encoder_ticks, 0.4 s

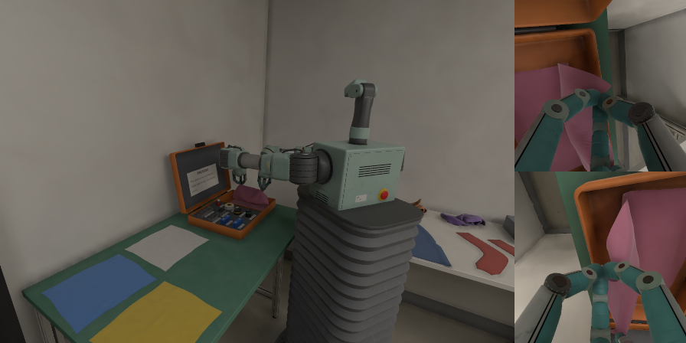R joints 83 -7 -90 53 -136 96 121, 622 83 116, 23 0 -97, -3 100 -1, 0, tips 0 -5 148, 9 7 147, -6 4 148. L joints 85 29 -94 62 -109 63 -10, 725 193 134, 42 -25 -88, 79 -37 48, 0, tips 0 4 147, 8 -3 148, -7 -4 149. Torso joints 435. Base. Camera -601 677 622, 87 -39 -28, -40 -92 4
2998,1970,1019,2652,496,3136,3420,0,0,-5,148,9,7,147,-6,4,148,3019,2383,980,2748,809,2762,1932,0,0,4,147,8,-3,148,-7,-4,149,435,0,0,2048

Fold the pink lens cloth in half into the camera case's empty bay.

2991,1989,1027,2618,499,3115,3409,3,0,9,140,-7,-4,137,10,-6,137,2998,2322,1010,2657,832,2723,1904,6,0,-9,140,-10,5,137,12,7,137,435,0,0,2048
